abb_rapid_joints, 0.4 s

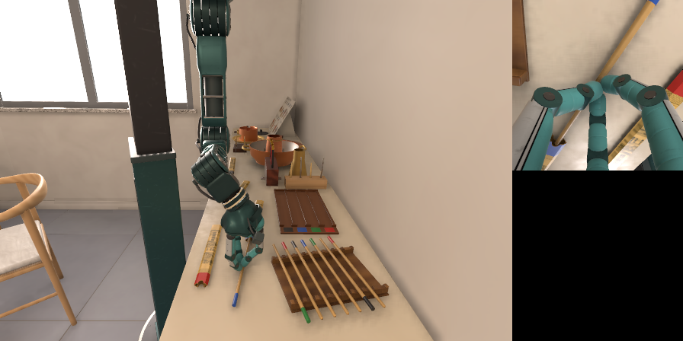R joints 110 0 98 39 -87 103, 35 -323 23, -1 -2 -100, -85 53 0, 2, tips 0 -3 150, 11 6 154, -11 6 154. Torso joints 761. Base. Camera -169 -821 460, 41 84 -35, 90 -43 1
MoveAbsJ [109.8,0.0,97.6,38.5,-87.2,103.4], vmax, fine, tool0;
g_MoveTo 2.1;
Set_thumb [0.0,-3.1,150.3];
Set_index [10.9,6.3,154.4];
Set_middle [-10.8,6.2,154.3];
Set_torso [761.1];
Set_base [0.0,0.0,0.0];

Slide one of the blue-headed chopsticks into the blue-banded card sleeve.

MoveAbsJ [108.9,-2.8,100.5,38.4,-86.9,104.2], vmax, fine, tool0;
g_MoveTo 0.0;
Set_thumb [0.0,9.1,143.3];
Set_index [0.5,0.4,148.4];
Set_middle [-0.5,0.3,148.4];
Set_base [-0.3,0.0,0.0];
